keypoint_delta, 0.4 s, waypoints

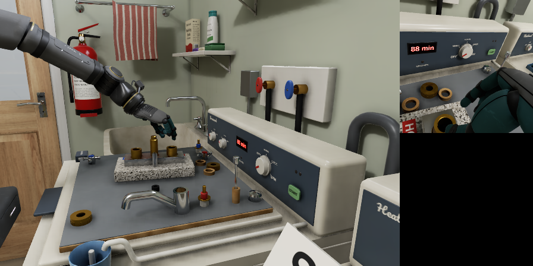R -93 207 773, 29 87 41, 82 0 -58, 17, tips 13 18 104, 13 60 106, 5 36 62. Base. Camera 335, 0 25 97, 100 0 0

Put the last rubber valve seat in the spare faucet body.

R492485487502500500506500491t500498500i500503500m500500500 B500500500
